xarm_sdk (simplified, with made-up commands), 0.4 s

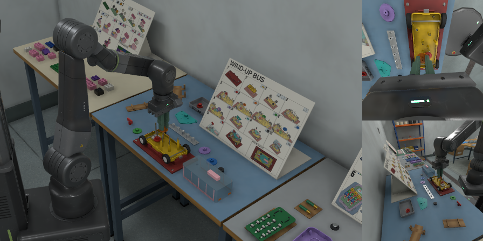R 417 166 904, 0 0 -100, -86 -51 0, 12. Base. Camera 130 -1336 1980, 19 80 -57, 97 -23 0
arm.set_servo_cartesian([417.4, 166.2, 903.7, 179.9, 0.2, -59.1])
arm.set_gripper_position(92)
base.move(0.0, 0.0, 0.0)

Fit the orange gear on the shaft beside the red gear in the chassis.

arm.set_servo_cartesian([417.6, 166.0, 900.5, 179.9, 0.2, -59.1])
arm.set_gripper_position(0)
